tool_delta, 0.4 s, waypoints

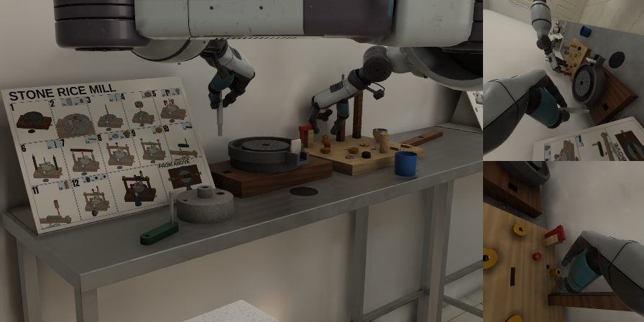R 252 345 1761, -5 90 44, -100 -6 1, 17, tips 21 31 153, 23 84 154, 9 54 93. L -48 202 1360, -34 77 54, -78 9 -62, 0, tips 22 -46 152, 25 -72 154, 9 -56 79. Base. Camera 419, 0 25 97, 100 0 0

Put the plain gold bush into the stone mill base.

R506498513500500500493t500506500i500496500m500499500 L500500499500500500501t503482493i503518494m500500500 B500500500
